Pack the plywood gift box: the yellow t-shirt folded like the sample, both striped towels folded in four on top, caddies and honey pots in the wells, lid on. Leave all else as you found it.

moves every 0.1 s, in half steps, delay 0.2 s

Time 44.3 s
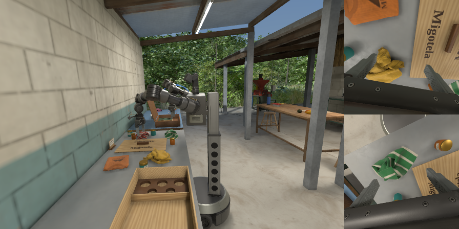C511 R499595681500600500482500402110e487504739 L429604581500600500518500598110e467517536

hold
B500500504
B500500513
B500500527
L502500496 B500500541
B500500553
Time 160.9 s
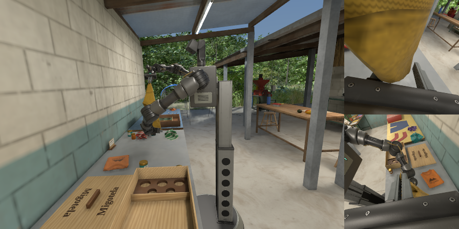C511 R451498616499550414400500502004e516465706 L464613623537534586592500461054e462550514

hold
hold
hold
hold
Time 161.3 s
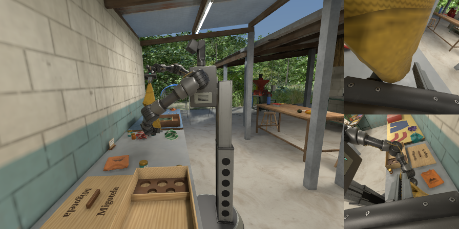C511 R451498616499550414400500502004e516465706 L464613623537534587592500461054e462550514

hold
L500500498500500500472
hold
hold
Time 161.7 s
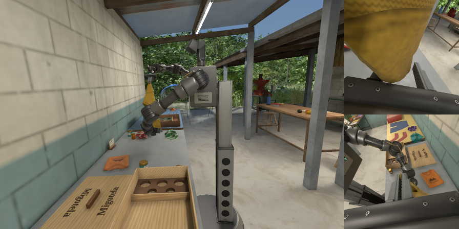C511 R451498616499550414400500502004e516465706 L464613623537534587592500461052e462550514

hold
hold
hold
L502500500500500500490
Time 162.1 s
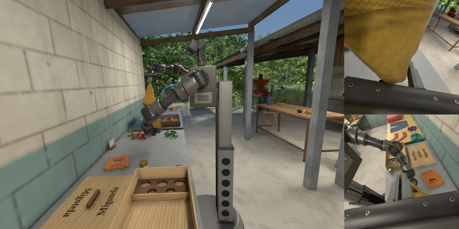C511 R451498616499550414400500502004e516465706 L464613623537534586592500461026e462550514

L502500500500500500490
L500498500500500500490
L500498500
hold
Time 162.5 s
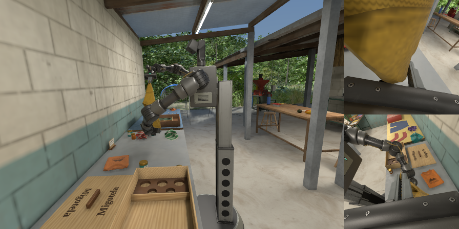C511 R451498616499550414400500502004e516465706 L464613623537534586592500461026e462550514

hold
L500500500500500500492
L500500500500500500492
L500500500500500500492
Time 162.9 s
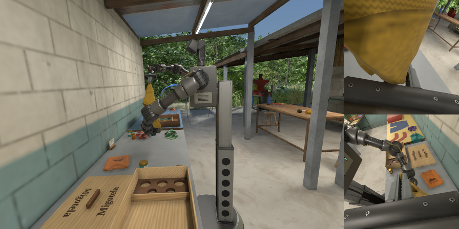C511 R451498616499550414400500502004e516465706 L464613623537534586592500461016e462550514

hold
hold
hold
L502500500500500500494
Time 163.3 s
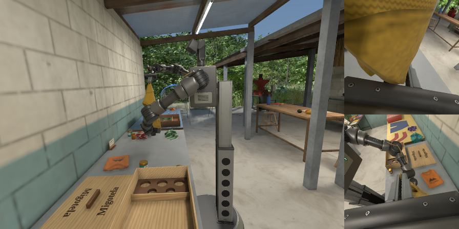C511 R451498616499550414400500502004e516465706 L464613623537534586592500461012e462550514

hold
L500500500500500500495
hold
hold
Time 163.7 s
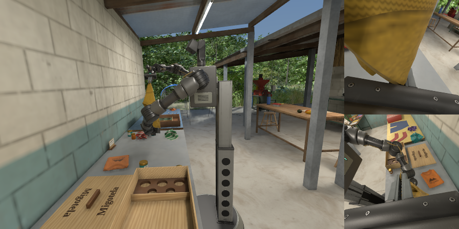C511 R451498616499550414400500502004e516465706 L464613623537534586592500461003e462550514

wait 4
R502500504 L500492482498498502500
R503502512498500500500 L499486464496494502500
R504504520496500502500 L496478437494492503500
R506506525 L495472421492492503500e478462412
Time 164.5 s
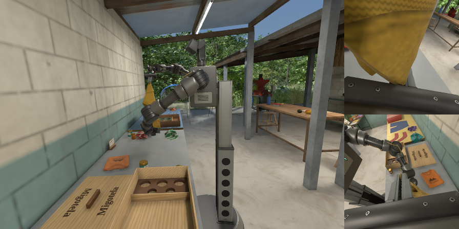C511 R451498617499550414400500502004e516466706 L464612621536535587592500462003e460549510

R505506529496498502500 L493468409489490505500e477452403
R505506529 L495466409488490503500
R505510531496500500500 L494466411488490503500
R505510533 L492460415488490503500
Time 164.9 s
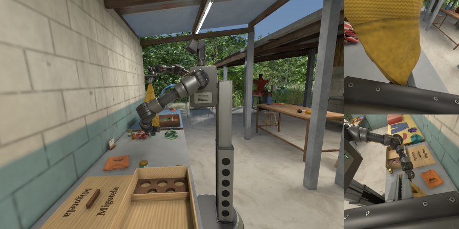C511 R452499622499548412400500501004e519468709 L463607606529542586595501468003e457541492

R507514537496500500500 L494454419485490505500
R507516537496498502500 L493446427482488504500
R506522539496500500500 L490438431482488504500e496426437
R506524541496500500500 L490436431480488502500e498418440
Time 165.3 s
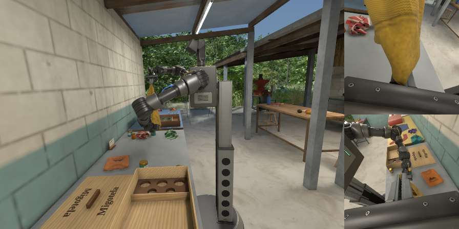C511 R453501628499546411400500501004e522471712 L462599590521550584597500475003e456531475

R508524543496500500500 L490436431480490502500e501418444
R508522541496500502500 L490438431480490502500e505420448
R506522539496500502500 L490436433482490504500
R506526539496500500500 L490434433482488504500
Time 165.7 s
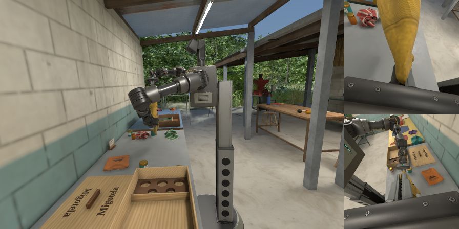C511 R454506636499543410400500501004e526474715 L460587576514561578599500483003e456515464

R507532535494498499500 L492428441482490502500
R505540533 L493424449482492502500
R503548528496500500500 L494418459482494502500
R503550528496500502500 L493414467482494500500e511406495
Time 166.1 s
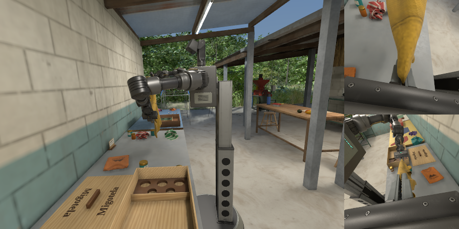C511 R455511643499540408400500501004e528478717 L458573564507570571599500490003e459500456

R504554526496500502500 L493410471482494500500e512402499
R504554526496500502500 L495410471482494500500
R504556524496500500500 L495410471482494500500
R506556523496500500500 L495414469482494500500
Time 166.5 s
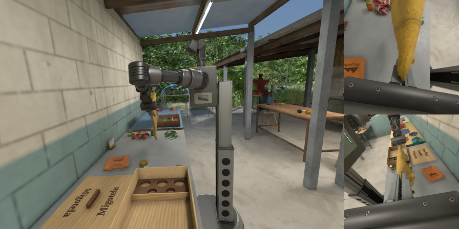C511 R456520648499538407400500501004e529482718 L457559558504578563600500494003e461487455

R504548520496500500500 L494422473486496501500
R502540518 L496434478488496501500
R501528514498500500500 L496452484492498499500e518454502
R501520510 L497466488494498499500e514466503
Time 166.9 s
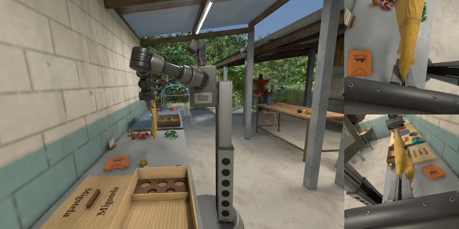C511 R457531653499535406400500501004e529487719 L456541552501585553600501497003e466469454

L499482494
hold
R500500500 L500498498500500500500
hold
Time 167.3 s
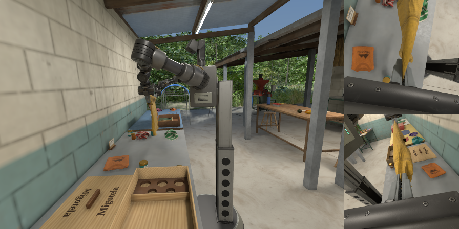C511 R457535655499534406400500501004e528488719 L455535550500587550600500499003e468465454

hold
hold
hold
hold
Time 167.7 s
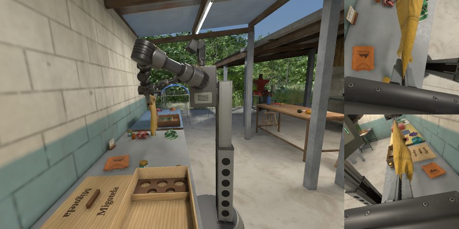C511 R457535655499534406400500501004e528488719 L455535550501587550600500498003e468465454

hold
hold
hold
hold
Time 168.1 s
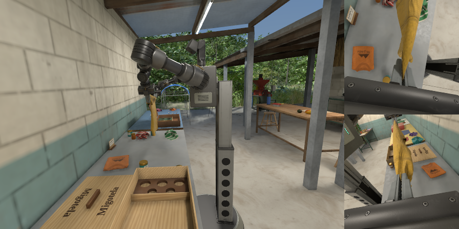C511 R457535655499534406400500501004e528488719 L455535550501587550600500498003e468465454

hold
hold
hold
hold
hold
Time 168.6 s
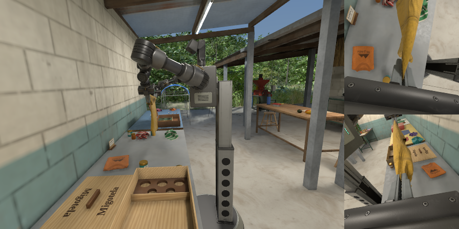C511 R457535655499534406400500501004e528488719 L455535550501587550600500498003e468465454

B500500498
B500500489
B500500476
R502500504 L500500502 B500500461
L501498506 B500500450
R503500508 B500500439
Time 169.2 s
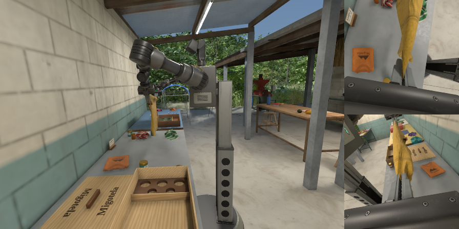C511 R460535658496534406400500504004e533488720 L455535553502587550600500495003e464465458

R503500506 B500500432
B500500427
B500500423
L500500498 B500500422
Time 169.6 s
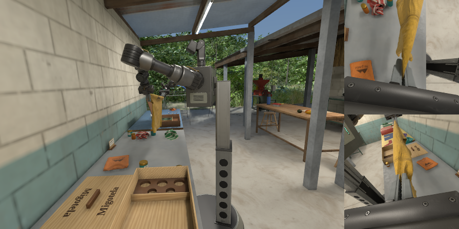C511 R480535678478534409403500524004e569488724 L455535576512587548597500476003e443465484

B500500424
B500500429
B500500436
B500500445
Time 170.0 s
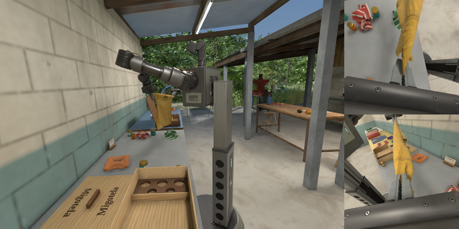C511 R508535695458534416411500545004e604488720 L461535602522587545589500455003e429465514

B500500456
B500500469
B500500482
R496500498 L496498496
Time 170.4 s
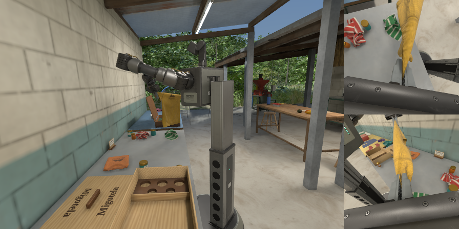C511 R529535703446534423418500558004e625488714 L468535618529587541582500442003e423465534

R494500497500500500500
hold
hold
L502500498
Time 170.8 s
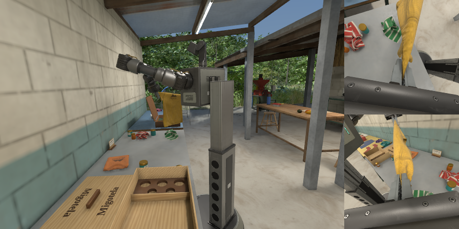C511 R531535704444534424419500559004e626488714 L469535620529587540580500441003e423465535

hold
hold
hold
R500498500
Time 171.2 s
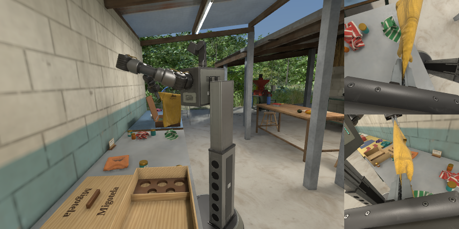C511 R531535704444534424419500559004e626489714 L469535619529587540580500441003e423465535

hold
hold
R500500500
hold
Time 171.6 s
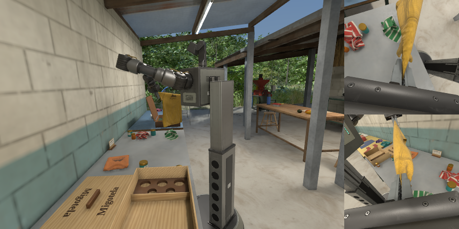C511 R531535703444534424419500559004e626488714 L468535619529587540580500441003e423465534

hold
hold
hold
hold
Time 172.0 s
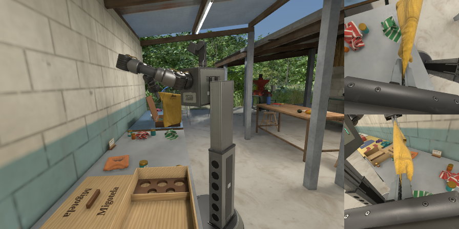C511 R531535703444534424419500559004e626488714 L469535619529587540580500441003e423465534

R502500500
hold
hold
hold
hold
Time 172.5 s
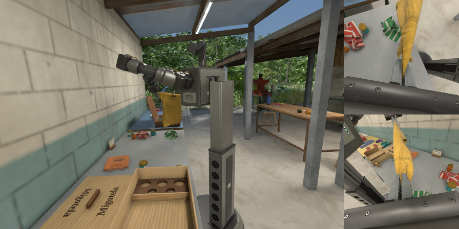C511 R531535703444534424419500559004e626489714 L469535619529587540580500441003e423465534

hold
hold
hold
R486506495502502502500 L482506496500500502500
R469514489504504502500 L462514494502502504500
